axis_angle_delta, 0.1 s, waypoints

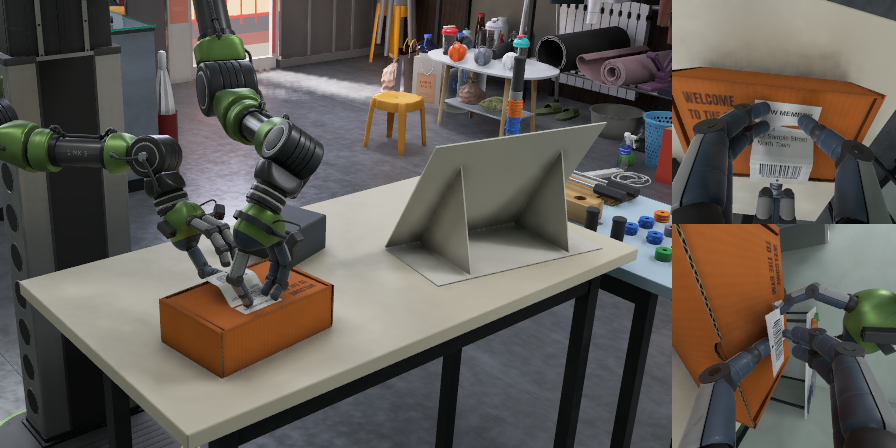R 542 -8 918, 93 11 -34, 34 4 94, 19, tips 0 -20 146, 12 16 147, -12 15 146. L 624 1 897, 0 0 -100, 12 -99 0, 30, tips 0 24 145, 12 -23 146, -12 -23 147. Base. Camera 1690 -741 1555, -71 60 -38, 63 77 3

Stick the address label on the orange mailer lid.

right position: -2.0 -0.3 -0.1; rotation: 0.98 0.16 0.13 0.4; gripper: 1.9; thumb: 0.0 0.2 0.0; index: 0.0 0.0 0.0; middle: 0.0 0.0 0.0
left position: 0.0 0.1 -0.2; rotation: 0.18 0.46 -0.87 0.8; gripper: 3.0; thumb: 0.0 0.1 0.0; index: 0.0 -0.1 0.1; middle: 0.0 0.0 0.0
base: 0.0 0.0 0.0
